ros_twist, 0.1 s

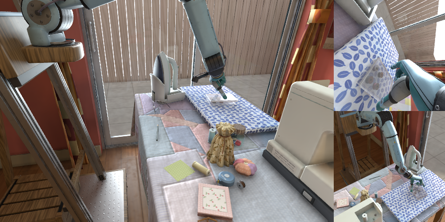R 912 -9 84, 51 -8 -85, 15 99 0, 72, tips 15 -12 123, 15 106 123, 6 44 74, -10 40 66, -22 39 60. Camera 437 -850 431, 20 87 -44, 98 -21 1

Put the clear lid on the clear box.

twist: {linear: {x: -0.120, y: 0.000, z: 0.141}, angular: {x: 0.00, y: 0.00, z: 0.00}}
gripper: {position: 0.072}
thumb: {thumb_x: 0.000, thumb_y: 0.000, thumb_z: 0.000}
index: {index_x: 0.000, index_y: 0.000, index_z: 0.000}
middle: {middle_x: 0.000, middle_y: 0.000, middle_z: 0.000}
ring: {ring_x: 0.000, ring_y: 0.000, ring_z: 0.000}
little: {little_x: 0.000, little_y: 0.000, little_z: 0.000}
